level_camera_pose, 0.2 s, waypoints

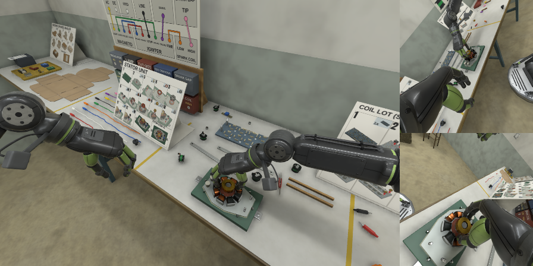R 92 506 324, 0 100 1, -96 0 27, 50, tips 15 14 124, 24 80 125, 6 79 125, -10 40 66, -22 40 58. L -215 376 276, -1 100 -1, -96 -1 -26, 33, tips 15 -23 124, 24 -70 125, 6 -71 125, -10 -40 66, -22 -39 59. Base. Head 6 41. Camera 1381, 0 66 75, 100 0 0
R523627331500600501404500527050t500500500i500500500m500500500r500500500l500500500 L446594319499600499404499474033t500500500i500500500m500500500r500500500l500500500 B500500500 E500500

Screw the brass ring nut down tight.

R523627331500600501400500492050m500500499l500500501 L446594319499600500404499474033m500499500r500500499l500500499 E501500
